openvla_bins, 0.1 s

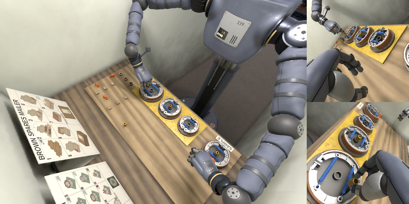R -42 -103 903, -3 55 84, 66 64 -39, 3, tips 15 34 125, 15 61 126, 7 44 65, -10 41 58, -21 40 53. L 181 253 627, -20 39 90, 24 91 -34, 31, tips 15 -24 124, 24 -70 125, 7 -70 126, -10 -40 66, -22 -39 60. Base. Camera 800, 3 -55 -83

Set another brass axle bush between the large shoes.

135 130 133 128 128 128 0 128 128 128 128 128 128 128 128 128 128 128 128 128 128 128 128 128 128 128 128 128 83 128 128 128 128 128 128 128 128 128 128 128 128 128 128 128 128 128 128
